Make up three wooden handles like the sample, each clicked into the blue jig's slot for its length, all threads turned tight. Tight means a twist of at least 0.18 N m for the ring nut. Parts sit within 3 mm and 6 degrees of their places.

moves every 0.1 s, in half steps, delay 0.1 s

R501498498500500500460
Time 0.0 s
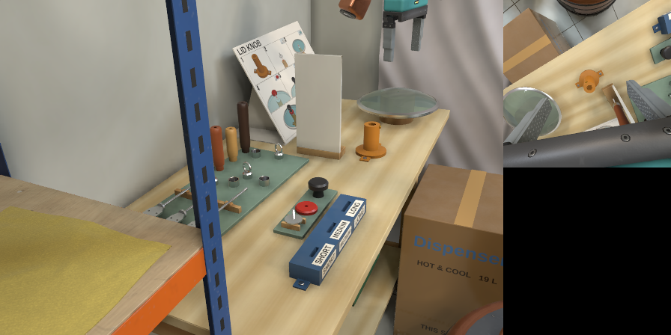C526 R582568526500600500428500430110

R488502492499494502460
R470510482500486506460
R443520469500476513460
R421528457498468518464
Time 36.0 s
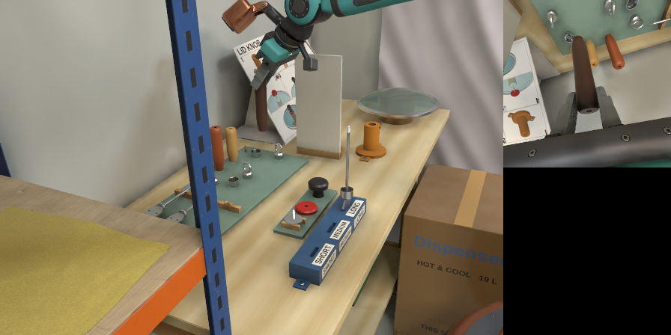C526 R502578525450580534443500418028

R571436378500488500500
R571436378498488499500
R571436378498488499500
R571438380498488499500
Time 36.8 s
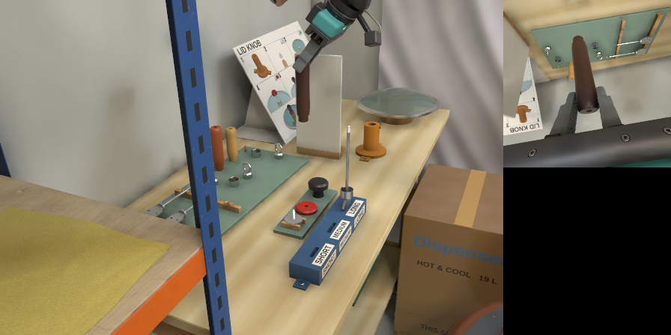C526 R523560488446580528455500411028

R571436378498488499500
R568442381498488499500
R561464398500490500500
R548490419500492500500
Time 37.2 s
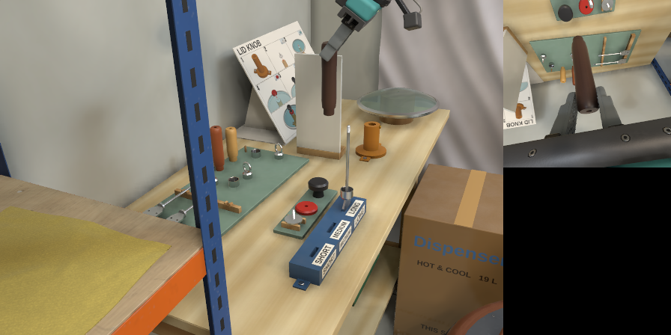C526 R534551470445580524460500408028

R529506449500494500500
hold
hold
hold
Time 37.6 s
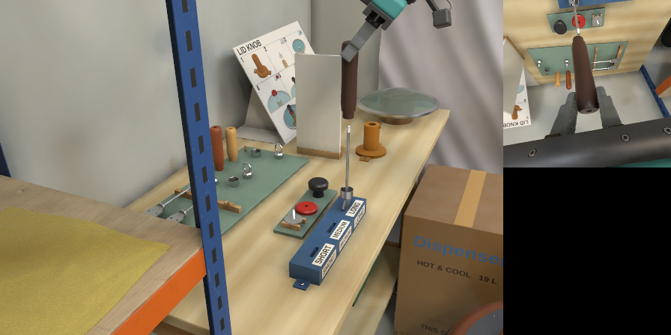C526 R538551462444580522463500407028

hold
R501508498497500501500
R501518498
R501526498
R501524498
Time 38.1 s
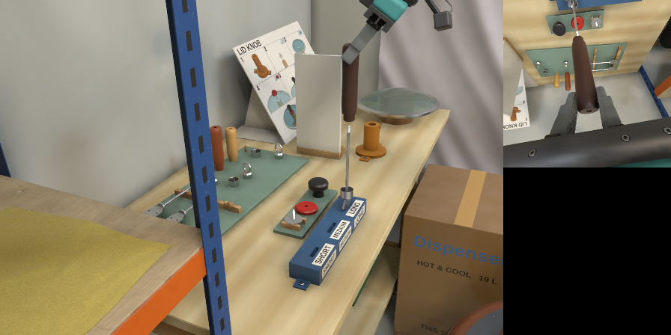C526 R539552462444580521463499407028

R503518499
hold
hold
hold
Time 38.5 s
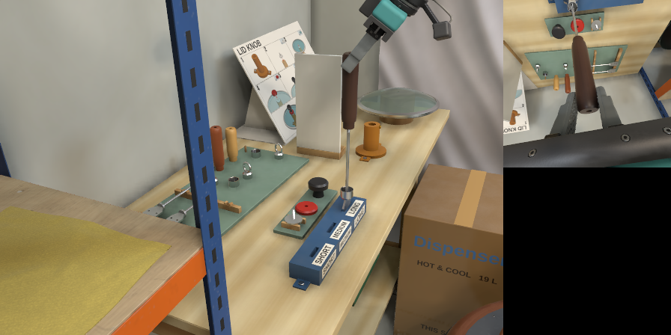C526 R539556462444580521463499407028

hold
R501520498
R501546498
R501574498
R503592499
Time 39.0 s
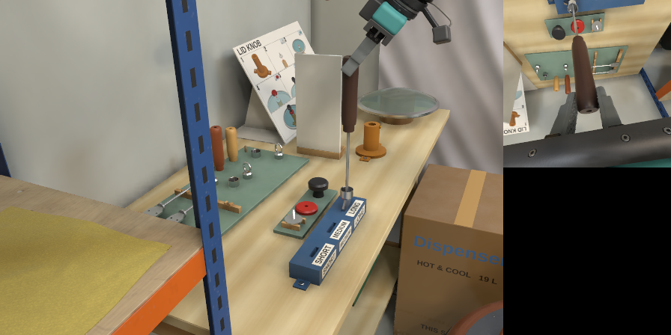C526 R539559462444580521463499407028

R503602499
R503606499
R501604498
R501596498
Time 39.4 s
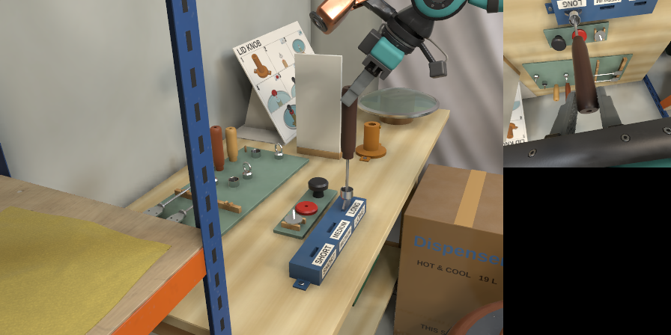C526 R539575462444580521463499407028

R501580498
R503562499
R503548499
R503538499
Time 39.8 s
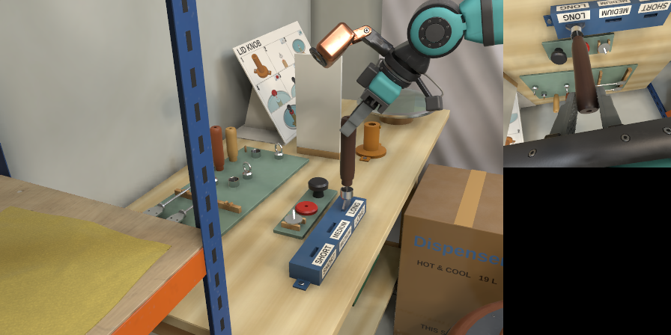C526 R539587462444580521463499407028

R503528499
hold
hold
hold
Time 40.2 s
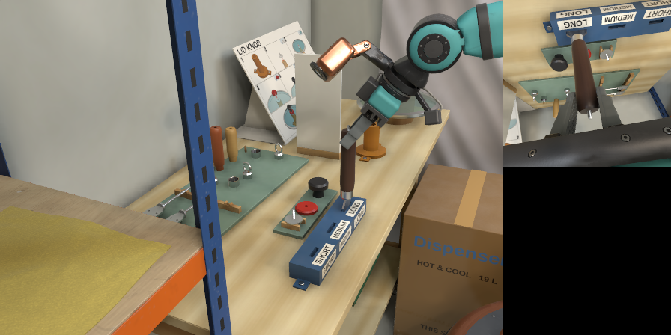C526 R539592462444580521463499407028

R501500498500500500515
hold
hold
hold
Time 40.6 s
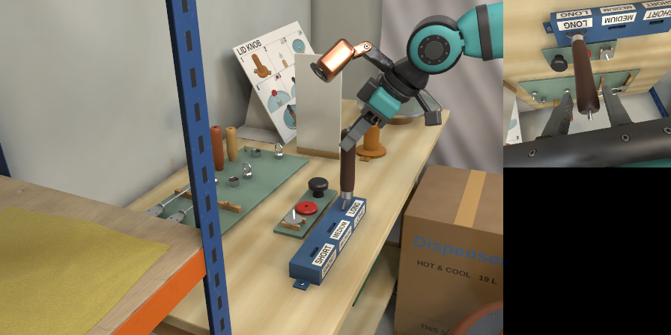C526 R539592462444580521463499407043

R501492498
R501468498
R498440499501498498500
R480430502499490496500
R458438505498480493500
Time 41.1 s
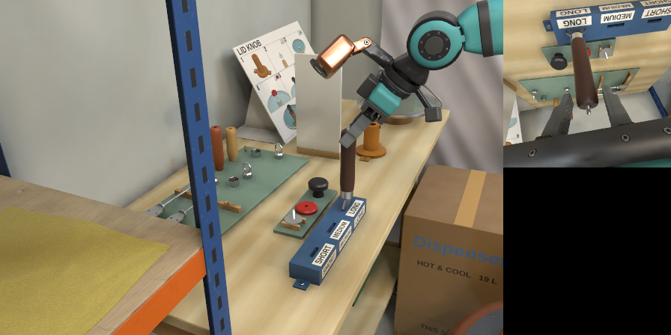C526 R538587462444580521464499407043

R432472509497466489500
R412504511496458486500
R401528512497452484500
R397540513495448484483
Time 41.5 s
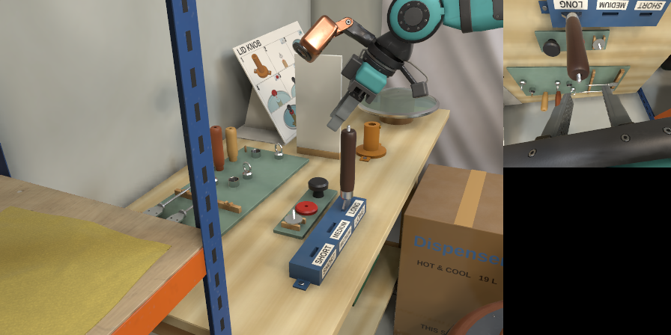C526 R529583463446584511480500402043

R397542513494448485500
R397544513494446487500
R395542512494446492500
R397542513493446496500
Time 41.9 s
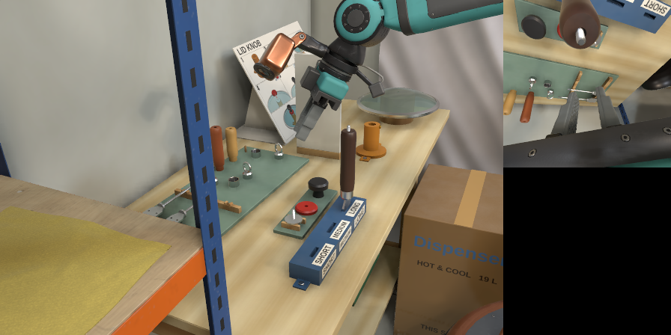C526 R513590465453588495507498400026

R397542513492446499500
R397540513491448503500
R397540513489448509500
R397538513487448513500
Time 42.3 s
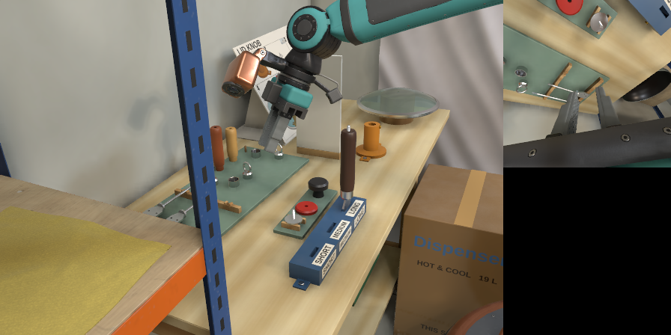C526 R497596467458588478535494407026

R397538513488450517500
R397538513489450520500
R399536513488452523500
R399536513487452525500
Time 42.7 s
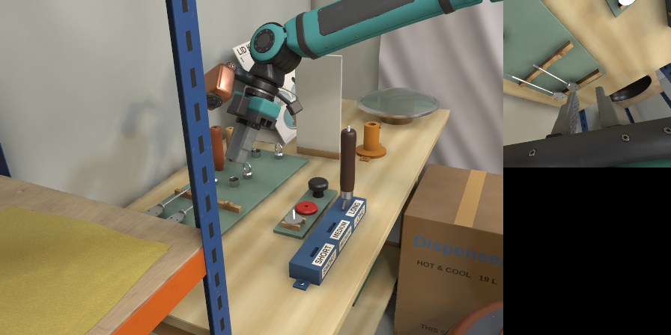C526 R482602468459583464556492418026

R399536513487454527500
R403540513489456526500
R418552507491464522500
R439562501493474516500
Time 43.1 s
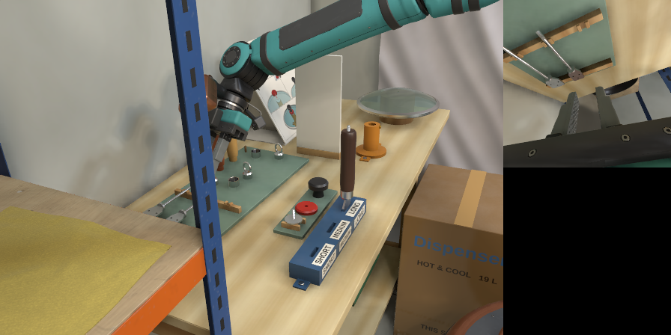C526 R465609471460574447578497437026

R465550497495484509500
R484530497
hold
hold
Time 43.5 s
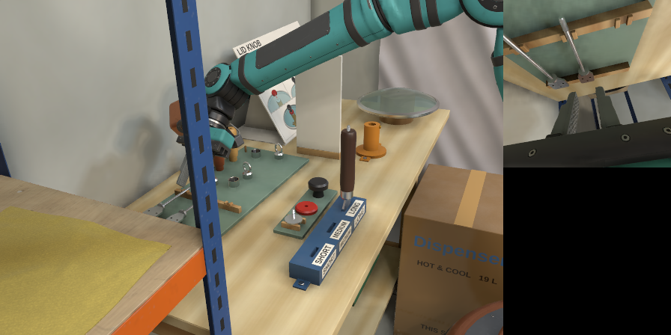C526 R458616470461571441583500445026

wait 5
R504496501
hold
hold
R501516496
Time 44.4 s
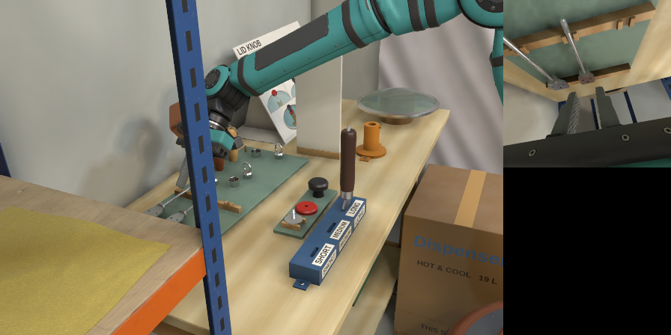C526 R459616471461571441583500445026

R498538493499500502500
R495558490
R493564489
R494556492
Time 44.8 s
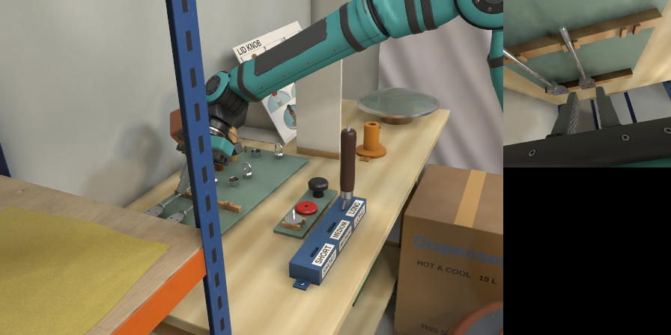C526 R458622470461570441583500445026

R498544493
R501528496
hold
R502502501
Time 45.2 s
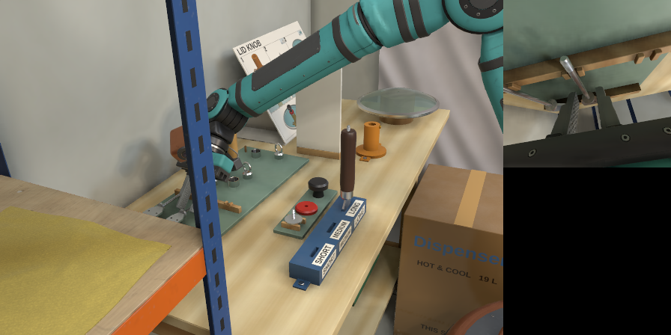C526 R457630469461570441583500445026

R502498501500500500474
hold
hold
hold
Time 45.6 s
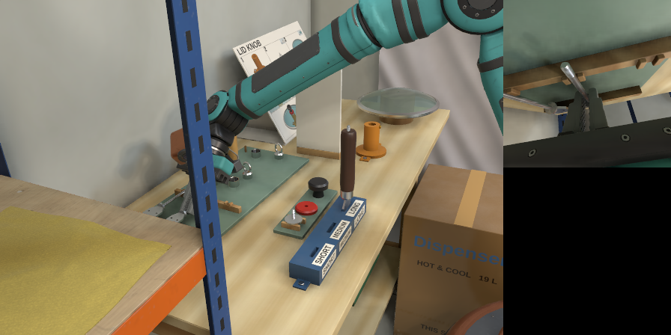C526 R457630469461570441583500445004

R503492499502500501500
R505468497504498501500
R513444492508494502500
R526442483517486506500
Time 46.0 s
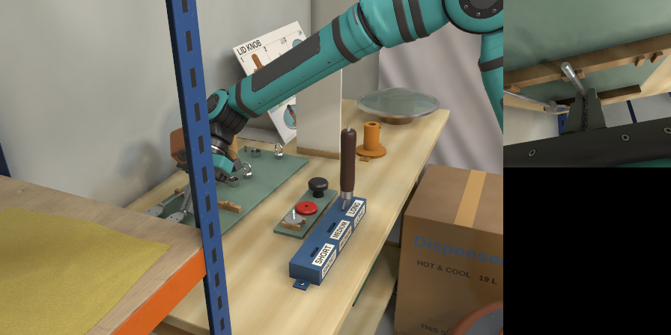C526 R458627468461571441584501446004

R543454472529478507500
R552472464537472510500
R557480462541470509500
R559484462543468510500
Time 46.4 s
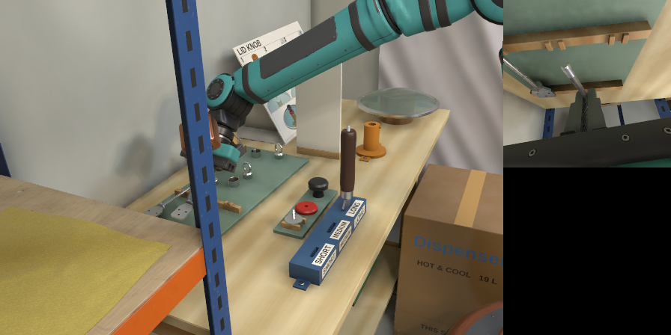C526 R464622464465579449590513458004

R559484462543468510500
R559484460543468510500
R559482462543468510500
R559482462543468510500
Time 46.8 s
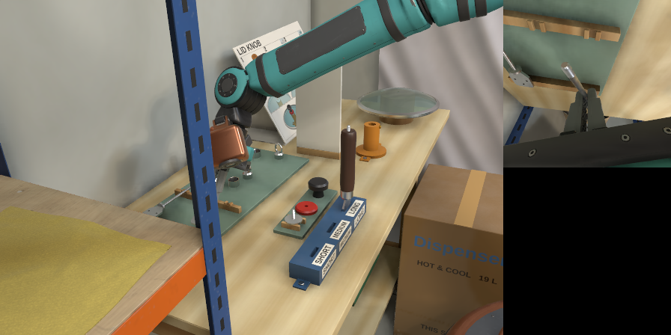C526 R473620458467587463594526478004

R557482462543468510500
R557482462541468509500
R557480462541468509500
R557480462543468510500
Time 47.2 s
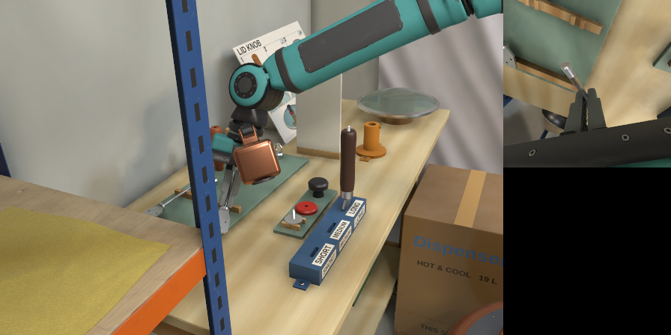C526 R481617452468592478594533501004

R557480462543468510500
R556480464543468510500
R556480464543468510500
R554480463543468510500
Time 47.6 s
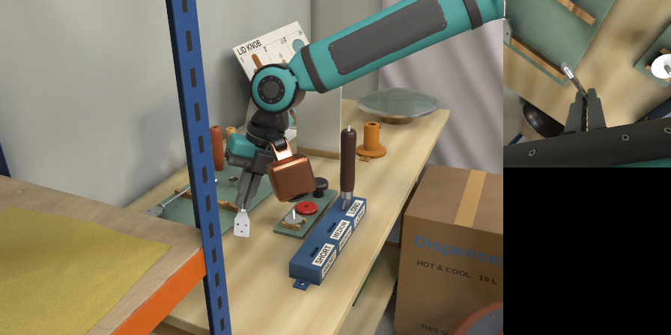C526 R488615447466594491591535522004

R555478461543470510500
R555478461541470509500
R555478461541468509500
R555478461541468509500
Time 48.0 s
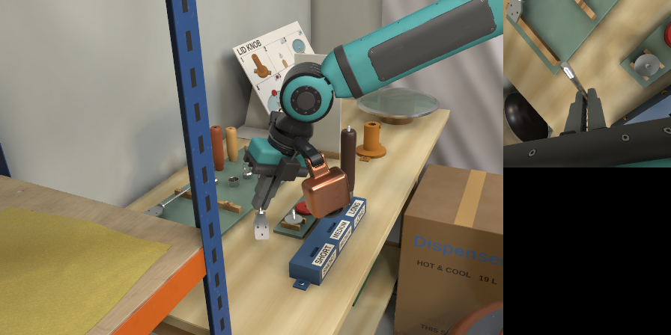C526 R497612441460591508583532547004

R555478461543468510500
R553476460543468510500
R553476460543468510500
R554478459541468509500
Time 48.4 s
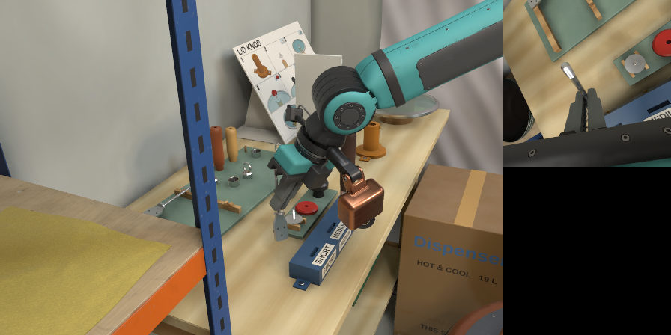C526 R505609435453586521571523566004

R552476458541468509500
R552476458541468509500
R551480460541470509500
R545496464537474510500
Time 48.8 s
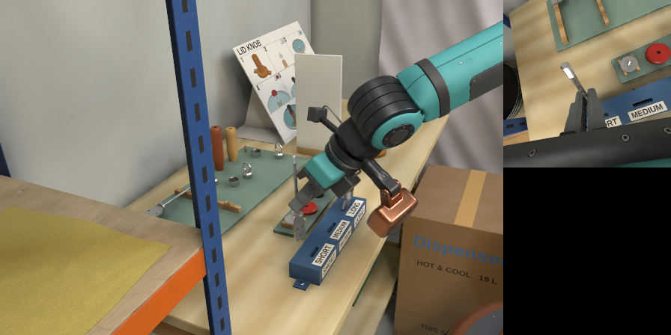C526 R513606429445577531558509581004

R537514472529478507500
R523520480
R512514489510492503500
hold
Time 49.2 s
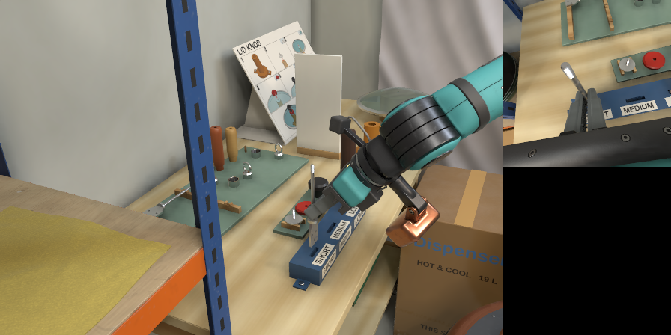C526 R518608425439571535550501587004

hold
hold
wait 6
R500506500
R500516500
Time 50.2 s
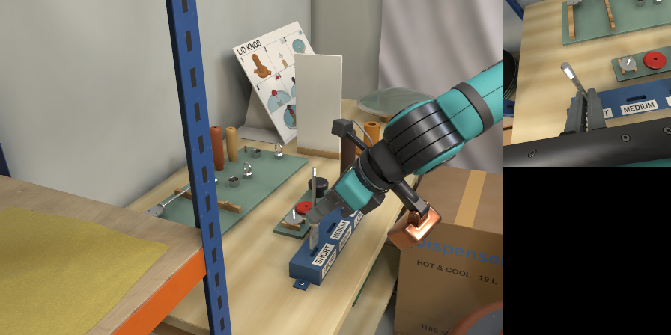C526 R518609425438571535549500587004

R500522500
R500522500501500498500
R500520500
R500516500
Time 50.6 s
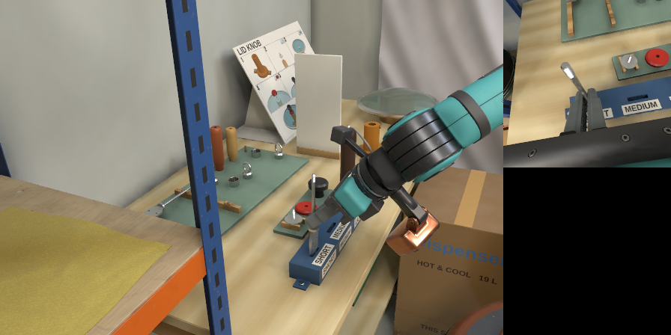C526 R517612425439571535549500587004

hold
R503504499
hold
hold
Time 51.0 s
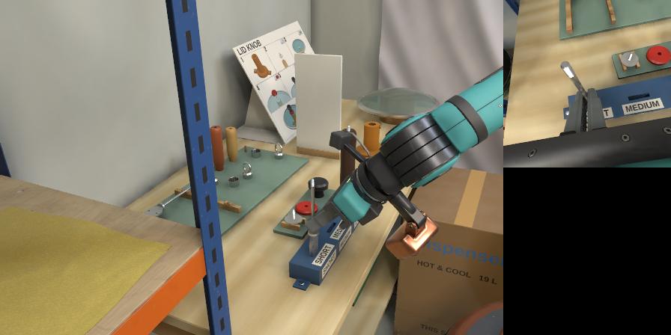C526 R517614425439571535550500587004

hold
R501514498
R501528498
R500536500
R503534499
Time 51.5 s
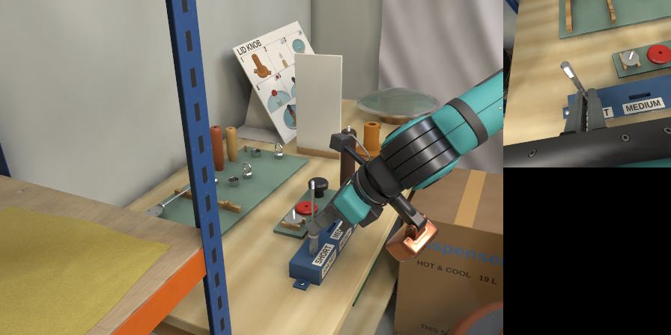C526 R517616425439571535549500587004

R503528499
R503526499
hold
R500528500
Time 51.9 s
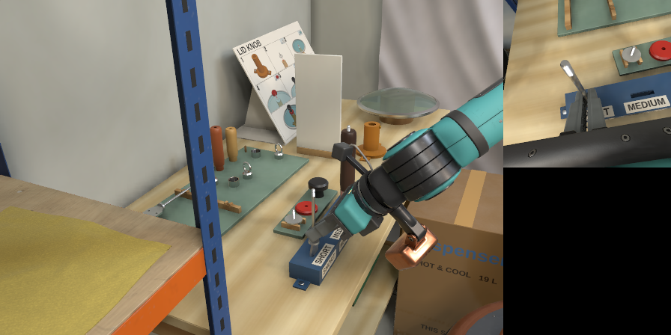C526 R517618425438570536549500587004

hold
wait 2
R500510500
R500498500
R500494500
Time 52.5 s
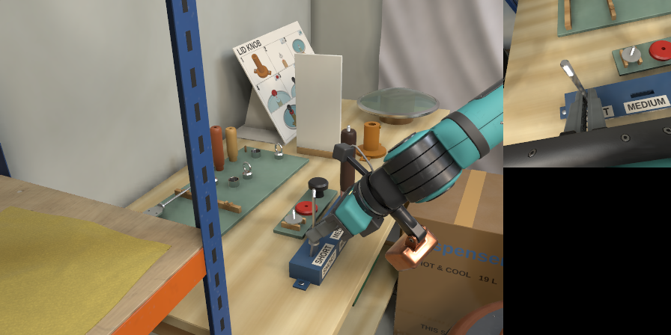C526 R517619425438569536550500587004

hold
hold
hold
hold
R499496497500500500522
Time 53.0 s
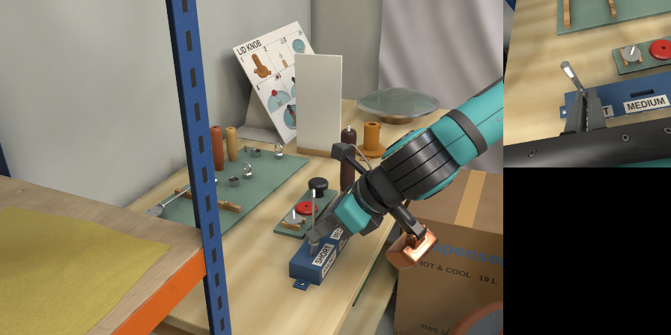C526 R518619425439571535549500587004

R501494498
R514474490
R528444484498502499500
R533406483497510497500
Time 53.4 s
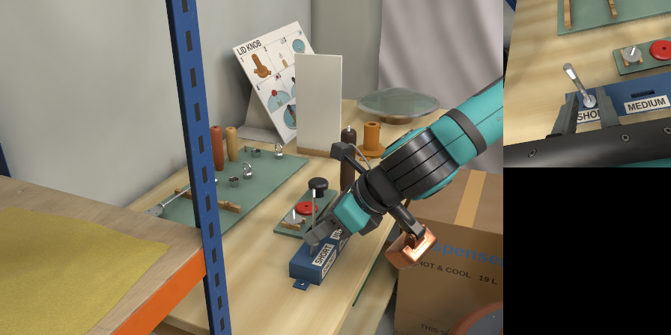C526 R518617425439571535550500587026

R529376488492520493500
R516362501489530490500
R501360517485538487500
R480378548483542486500
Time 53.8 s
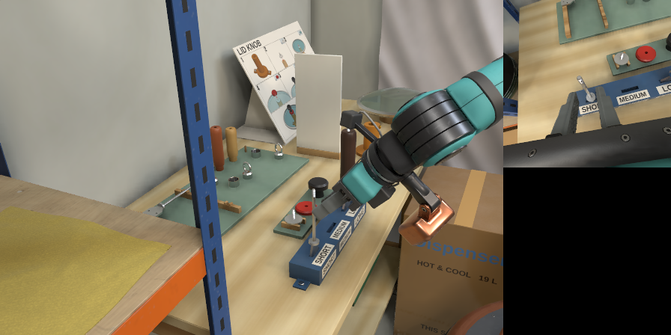C526 R522599423445574538558501581026

R458406577482544486500
R441440603481542487500
R430468618483540488500
R423486626483538488500
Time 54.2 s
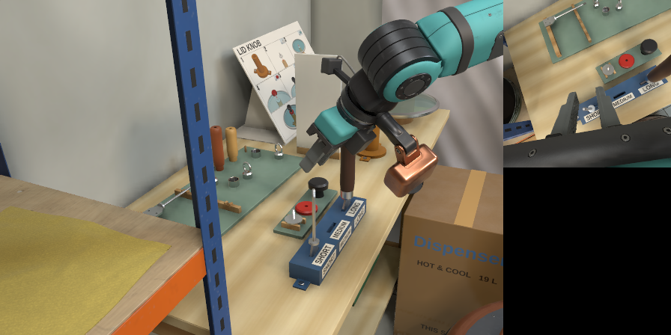C526 R516585434460582541575504566026

R422494630483536488500
R421500632483534488500
R422500630482534490500
R422502630482532490500
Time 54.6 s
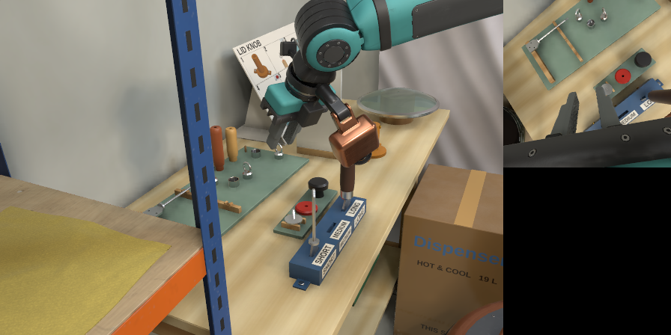C526 R505584451472587539585504552026

R420500628482532492500
R420500628480530491500
R420500628480530491500
R420500628479528493500
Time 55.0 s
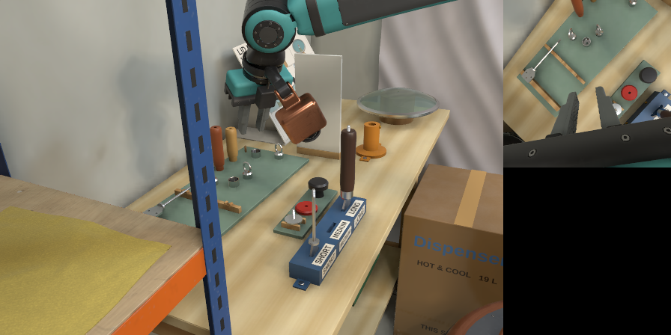C526 R491585473484593533594504535026

R420502628479528493500
R421508626477528493500
R423520620475530492500
R432550606471532493500
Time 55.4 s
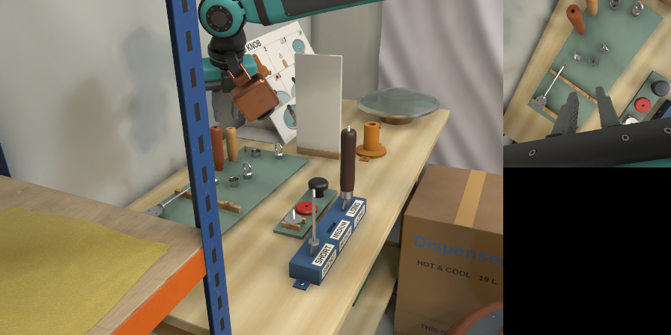C526 R478586492493597523598503520026

R445582585470532494500
R466614554470530496500
R483632526473526498500
R496630507480518498500
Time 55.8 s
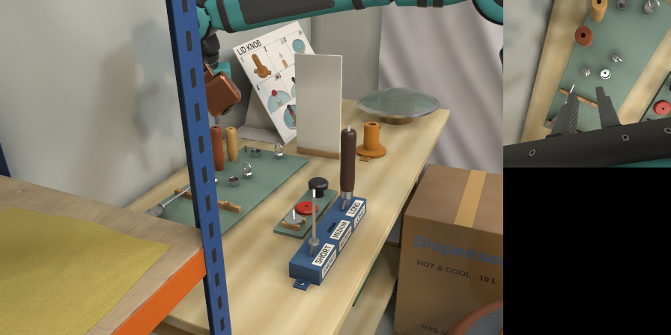C526 R470596505499600510600501505026

R503616499485512499500
R503578499
hold
hold
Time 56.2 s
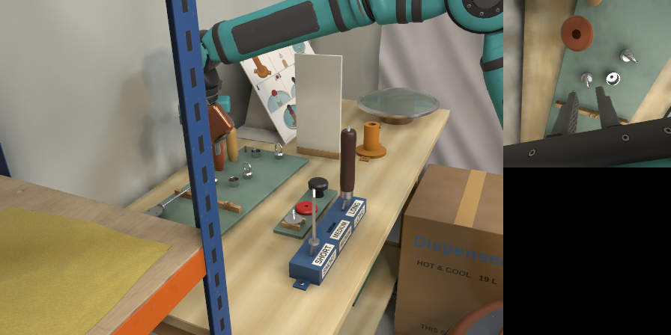C526 R469616506500600500600500496026

R503502499
hold
hold
R502516501500502500500
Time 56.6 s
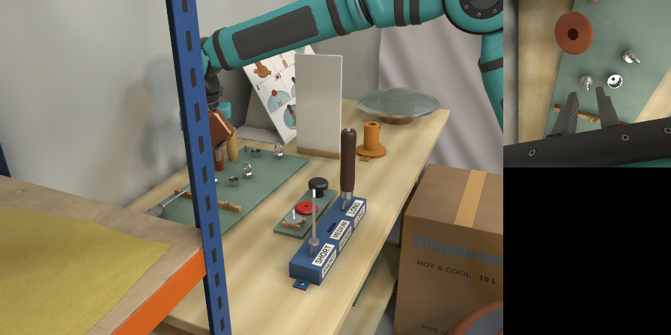C526 R469617505500600500600500496026

R502534501500504500500
R502550501
R504552501502504501500
R504546499
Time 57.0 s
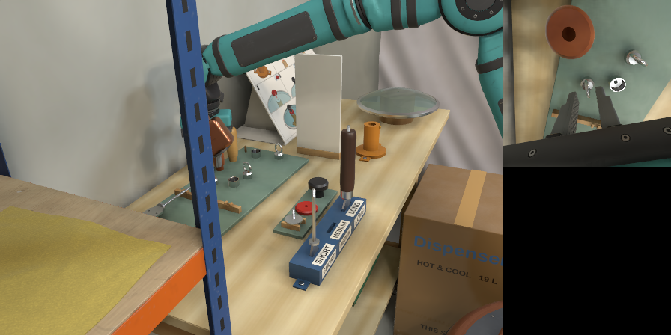C526 R469623506500600500600500494026

R504536499
R503522499500502500500
R502512501
hold
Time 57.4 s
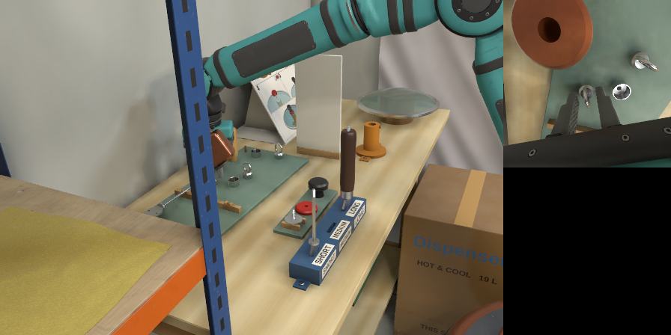C526 R469628505500600500600500493026

R502500501500500500474
hold
hold
hold
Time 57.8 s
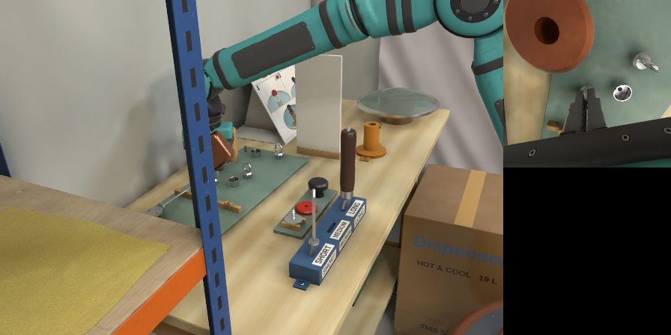C526 R469629506500600500600500493004

R503492499
R507468498
R515440492
R542420476500502500500
R569414457
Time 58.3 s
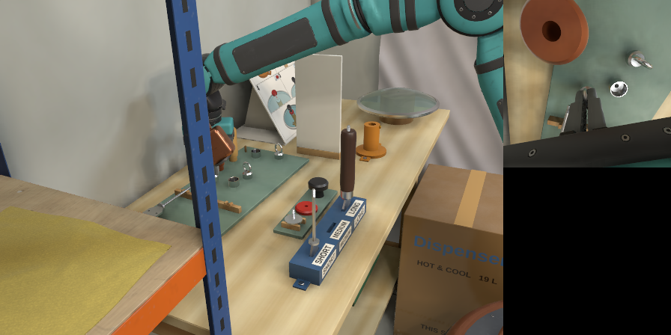C526 R470624505500600500600500493004

R593414442
R605416436500502500500
R608418432
R610420433498504499500
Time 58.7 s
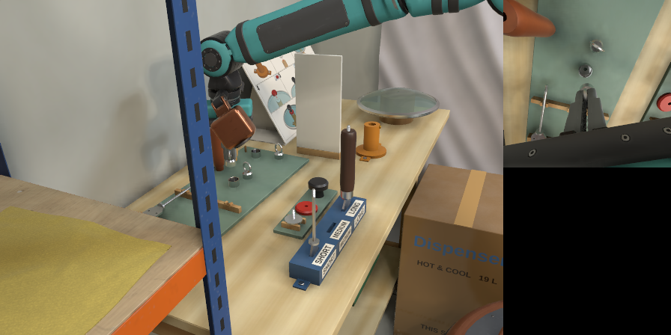C526 R485610495500600501600500492004

R608420432
R611422431498504499500
R611420431
R611420431500504500500
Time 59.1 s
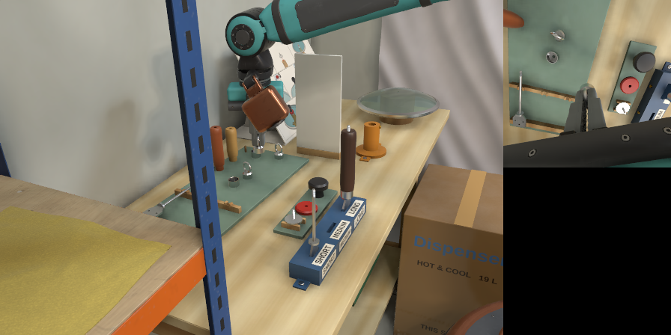C526 R501598485500600500600500490004

R611420431
R611422431
R610422433500502500500
R610422433
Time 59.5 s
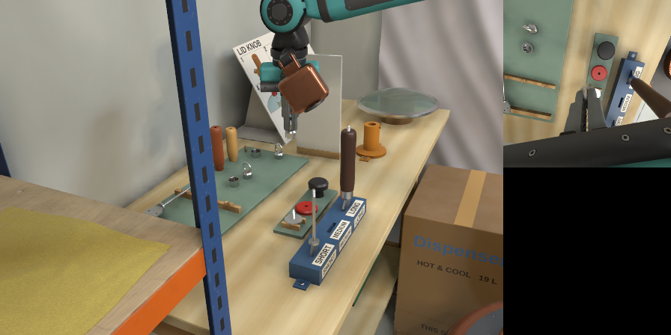C526 R518587475500600500599500489004

R608420432500504500500
R606426432
R593450442
R574478455498502499500
